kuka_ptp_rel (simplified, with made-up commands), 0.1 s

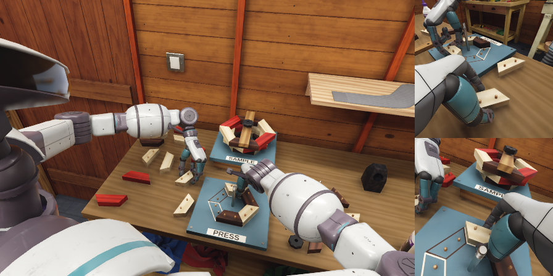R joints 85 44 -97 107 53 -41 59, 655 -25 50, -10 25 -96, 92 40 1, 17, tips 21 33 153, 23 86 154, 9 55 79. L joints 67 42 -69 77 113 -87 -55, 603 192 24, -47 2 -88, 4 100 0, 29, tips 21 -24 153, 22 -92 155, 9 -54 93. Torso joints 558. Base. Camera 3 -376 839, 63 49 -60, 62 -78 1

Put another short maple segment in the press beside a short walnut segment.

R: PTP_REL {A1 -0.19, A2 -0.04, A3 0.00, A4 -0.11, A5 -0.17, A6 0.10, A7 0.01}
R: GRIP(1.6)
L: GRIP(29.3)
